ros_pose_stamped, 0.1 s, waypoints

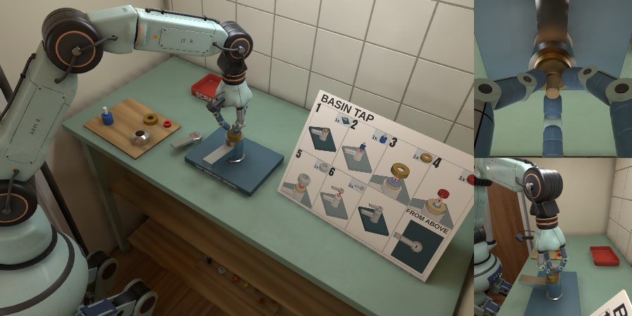R 479 -243 141, 0 -1 -100, 49 87 0, 17, tips 0 -15 147, 16 9 147, -14 8 147. Base. Camera -186 -751 823, 58 43 -69, 60 -80 0
pose: {position: {x: 0.4795, y: -0.2433, z: 0.1409}, orientation: {x: 0.255, y: 0.967, z: -0.003, w: 0.002}}
gripper: {position: 0.0171}
thumb: {thumb_x: 0.0000, thumb_y: -0.0155, thumb_z: 0.1469}
index: {index_x: 0.0158, index_y: 0.0091, index_z: 0.1470}
middle: {middle_x: -0.0140, middle_y: 0.0078, middle_z: 0.1470}
base: {forward: 0.0000, left: 0.0000, turn_left: 0.000}

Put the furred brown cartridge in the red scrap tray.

pose: {position: {x: 0.4796, y: -0.2433, z: 0.1411}, orientation: {x: 0.251, y: 0.968, z: -0.001, w: 0.003}}
gripper: {position: 0.0096}
thumb: {thumb_x: 0.0000, thumb_y: -0.0108, thumb_z: 0.1470}
index: {index_x: 0.0117, index_y: 0.0066, index_z: 0.1471}
middle: {middle_x: -0.0102, middle_y: 0.0054, middle_z: 0.1471}
base: {forward: 0.0001, left: 0.0000, turn_left: 0.000}
